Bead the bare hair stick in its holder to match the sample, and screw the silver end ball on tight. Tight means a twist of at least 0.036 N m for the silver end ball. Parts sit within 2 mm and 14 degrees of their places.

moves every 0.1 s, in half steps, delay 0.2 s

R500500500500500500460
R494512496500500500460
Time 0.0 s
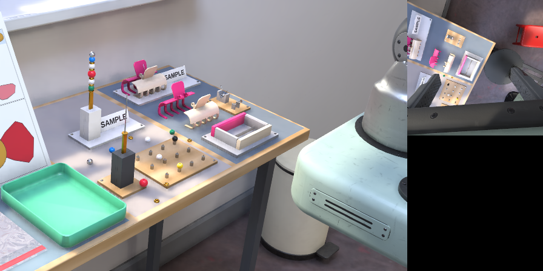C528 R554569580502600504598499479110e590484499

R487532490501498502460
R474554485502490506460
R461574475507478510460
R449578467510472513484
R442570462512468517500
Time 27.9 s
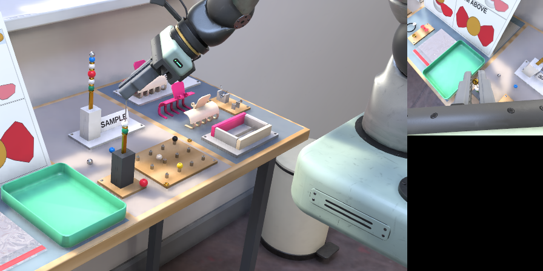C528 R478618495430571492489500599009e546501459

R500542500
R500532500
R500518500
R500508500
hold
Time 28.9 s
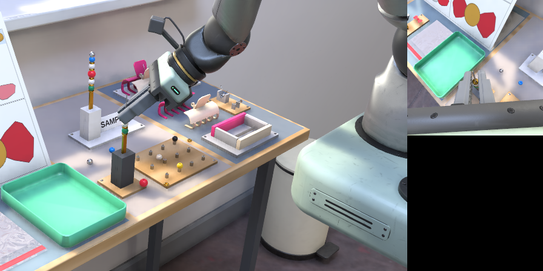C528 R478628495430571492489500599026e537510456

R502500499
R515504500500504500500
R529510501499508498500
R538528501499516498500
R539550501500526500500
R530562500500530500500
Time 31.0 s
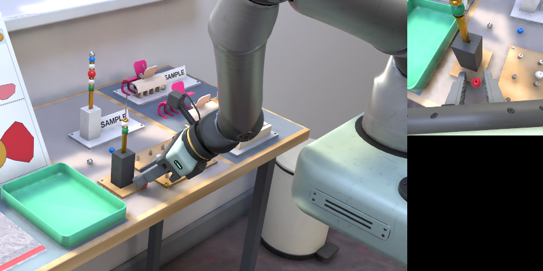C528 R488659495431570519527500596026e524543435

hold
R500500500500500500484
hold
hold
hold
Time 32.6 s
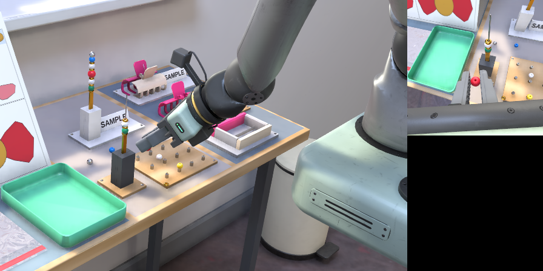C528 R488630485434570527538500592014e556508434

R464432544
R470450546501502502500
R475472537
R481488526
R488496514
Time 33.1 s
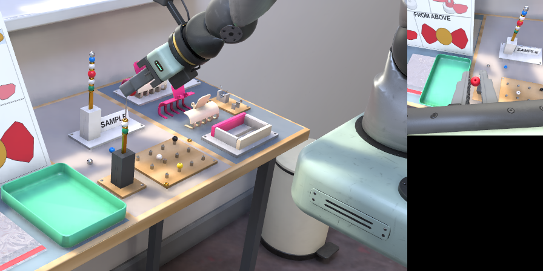C528 R479611494435570531543500590014e562498446

R498498505
hold
hold
R503512497
R507522495
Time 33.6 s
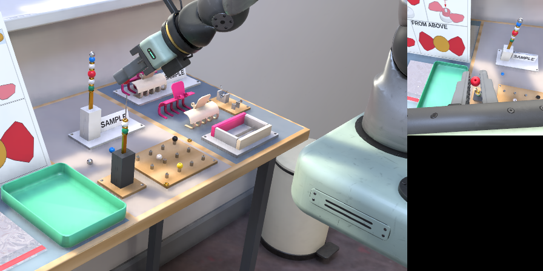C528 R477610497435570531543500590014e561497447

R506522498
R503516501
R501516502
R499518498
R501524497e478512501
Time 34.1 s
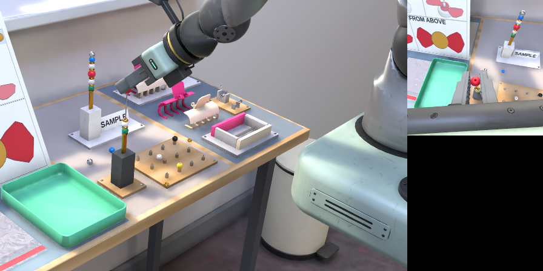C528 R478615496435570531543500590014e557501445

R500532500e471518499
R500538500e466526493
R500538500499500498500e467528488
R500530500e475522491
R500518500
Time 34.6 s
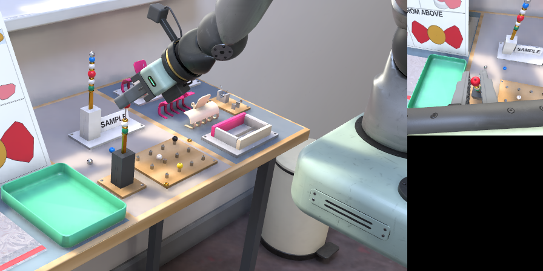C528 R478623496435570531543500590014e549507443

R502508499
R500502500
hold
hold
R500500500500500500511
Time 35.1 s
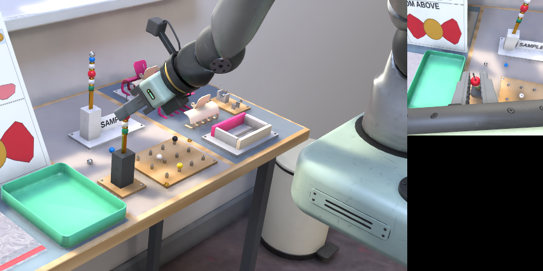C528 R478627496436570531543500590014e547508442

hold
R504500498
R517498493500502500500
R534500488500506500500
R546524487500514500500
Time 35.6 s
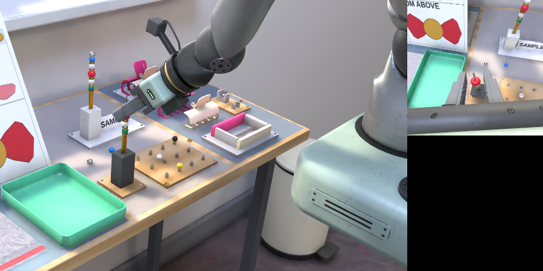C528 R479627496436570531543500590025e548508441

R551552493499524498495
R549572503499530498500
R547580513500532500500
R540576518500530500500e465580454
R534566518500526500500e470568470
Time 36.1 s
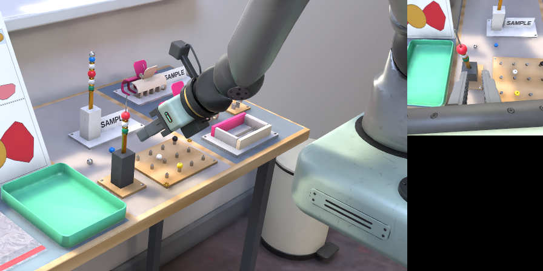C528 R492639495444571543561500580020e545523426

R526550515500518500500
R516532506500510500500
R508516503
hold
hold
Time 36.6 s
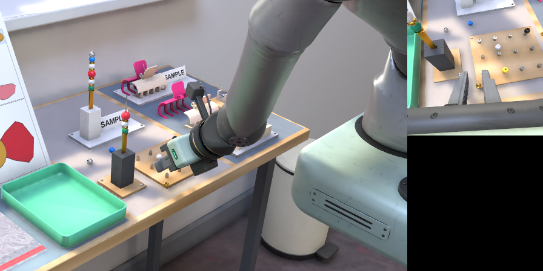C528 R499653498452570552574501568020e540536420

hold
R500516500
R501534502
R498534501
R498524501
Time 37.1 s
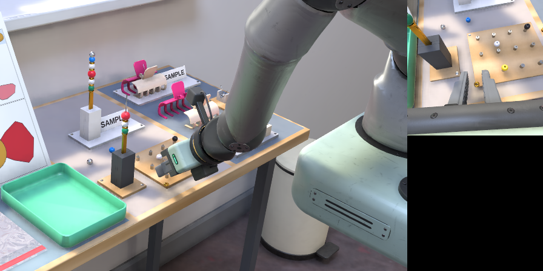C528 R499657498452571552574500568020e538540420

R500514500
R500508500
R500504500
hold
R500502500499500498487
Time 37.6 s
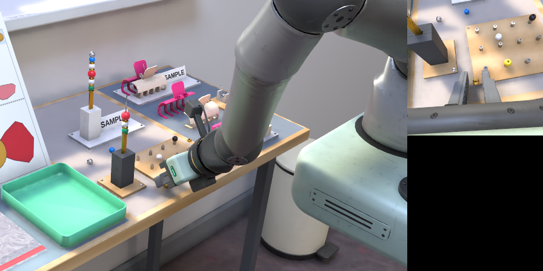C528 R499661498452570552574500568020e536543419

hold
R497502497500500500500
hold
R497500499
R494486502498498501500
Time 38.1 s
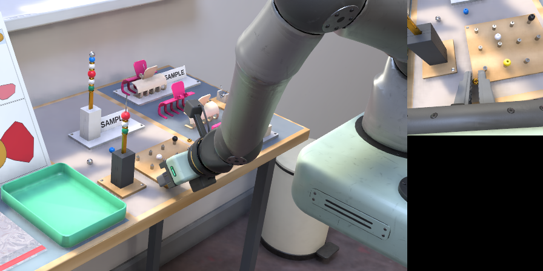C528 R499661498453571553574500567009e536544419

R487468506497494499500
R480450509498482496500
R472438512498472496500
R472436512496468495500e497412580
R476438510496468495500e504414585
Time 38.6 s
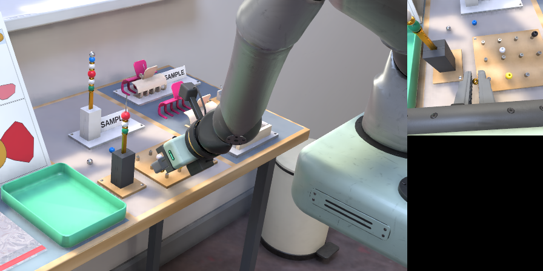C528 R495650500448572545565499576009e536531428

R480440509497466499500e514422579
R483440505499466498500e521428576
R484440503499466498500e530428576
R487440501498466501500
R490438498499466503500
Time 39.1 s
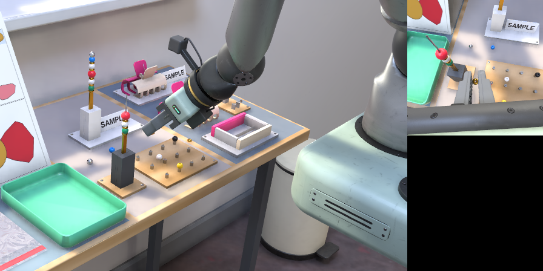C528 R489633502438575525537499593009e541508450

R489436494499466503500
R486436488499466503500
R482438484500468504500
R472446475501470506500
R462460473500472504500
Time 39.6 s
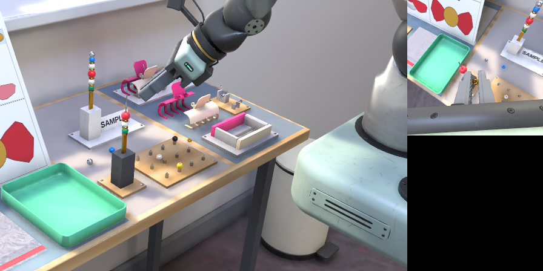C528 R485616500432573503505500600009e556493469

R463480479499480503500
R469494489501490502500
R482500494501496502500
hold
hold
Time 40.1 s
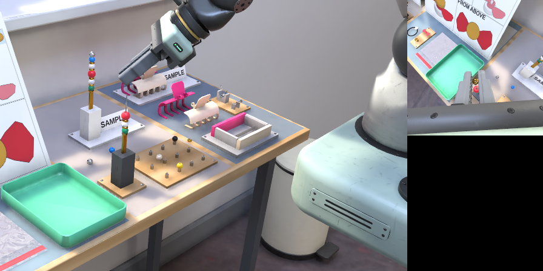C528 R477610495430571493489500599009e558492472

R504514498
R506526499
R503524501
R501518502
R502516499
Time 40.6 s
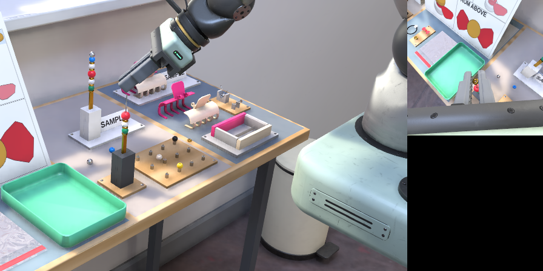C528 R478614495430571493489500599009e554494470

R502518499
R500530500
R500540500
R500532500
R500518500
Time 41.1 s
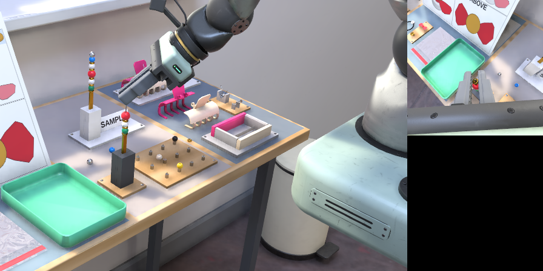C528 R478621495430571492489500599009e546499467

hold
hold
hold
hold
R500500500500500500513
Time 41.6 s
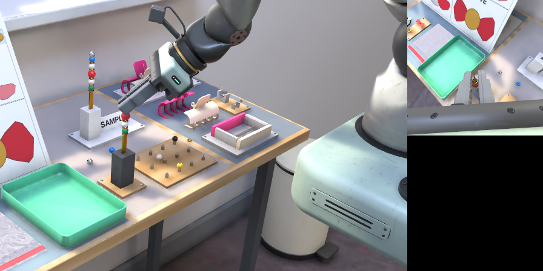C528 R478624495430571493489500599009e543501466

hold
hold
hold
R510500502500502500500
R527500506499506498500
R538506517499516498500
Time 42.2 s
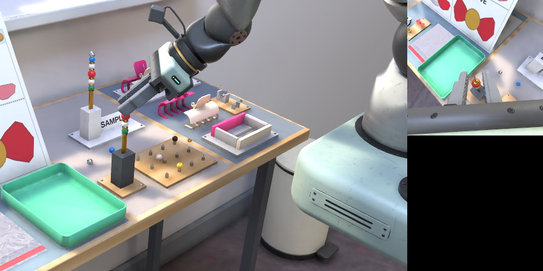C528 R478624495430571493489500599022e543501466

R536518533500526496500
R529526542499532494500
R524530546500536496500
R520532546501536497500
R515534541501536497500
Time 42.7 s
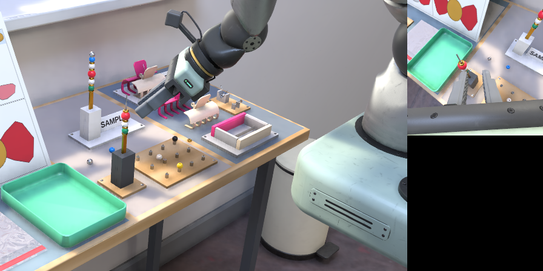C528 R487628503432573507511501599022e541503463

R513534540502536499500
R512536538501534502500
R511540537501536502500
R512542534503536503500
R511546526503534503500
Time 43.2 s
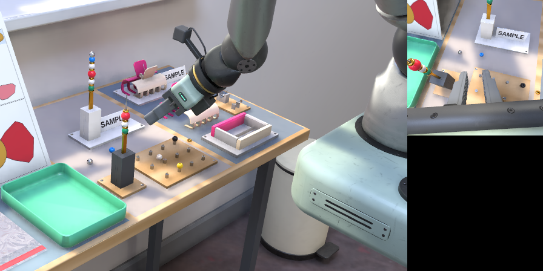C528 R491638515439574530544500590022e531515456

R509552522504532505500
R507548517504528505500
R505538507502518504500
R503524503501508502500
R501510502
